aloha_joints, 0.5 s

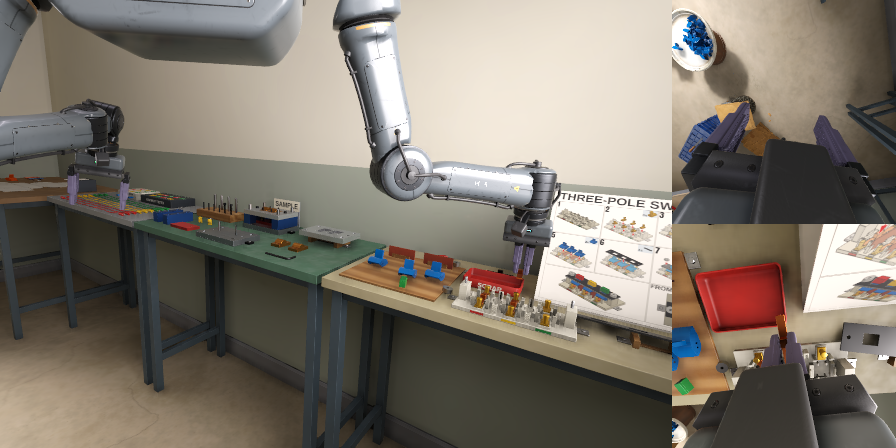R joints 5 12 81 79 -48 -82 -3, 217 -692 80, 17 -10 -98, -52 -85 0, 11. L joints -23 15 3 129 14 -100 12, 314 358 177, 10 20 -97, 38 -91 -15, 94. Torso joints 609. Base. Camera -573 -210 334, 98 -4 -21, -3 -100 5
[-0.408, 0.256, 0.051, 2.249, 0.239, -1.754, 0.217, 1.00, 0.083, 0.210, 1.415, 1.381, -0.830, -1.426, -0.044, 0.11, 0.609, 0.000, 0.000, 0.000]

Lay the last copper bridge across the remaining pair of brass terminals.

[-0.407, 0.256, 0.052, 2.249, 0.239, -1.755, 0.217, 1.00, 0.086, 0.182, 1.740, 1.452, -1.032, -1.496, -0.109, 0.00, 0.608, 0.000, 0.000, 0.000]
